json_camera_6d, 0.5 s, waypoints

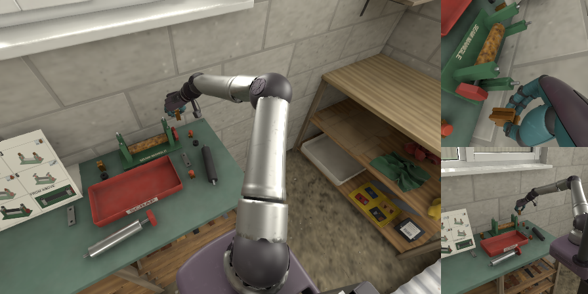R -198 -156 960, -6 19 98, -98 19 -10, 15, tips 14 32 124, 24 61 126, 7 62 125, -10 42 56, -22 42 51. Base. Camera 803, 0 -63 -78
{"arm": {"position": [-0.198, -0.156, 0.960], "rotation": [0.203, 0.963, -0.179, -0.977, 0.188, -0.097], "gripper": 0.015, "thumb": [0.014, 0.032, 0.124], "index": [0.024, 0.061, 0.126], "middle": [0.007, 0.062, 0.125], "ring": [-0.010, 0.042, 0.056], "little": [-0.022, 0.042, 0.051]}, "base": [0.000, 0.000, 0.000]}

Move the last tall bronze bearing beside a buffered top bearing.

{"arm": {"position": [-0.149, -0.134, 1.068], "rotation": [-0.024, 0.981, -0.194, -0.998, -0.012, 0.063], "gripper": 0.001, "thumb": [0.016, 0.048, 0.119], "index": [0.022, 0.052, 0.122], "middle": [0.006, 0.054, 0.122], "ring": [-0.010, 0.042, 0.057], "little": [-0.022, 0.041, 0.051]}, "base": [0.000, 0.000, 0.000]}
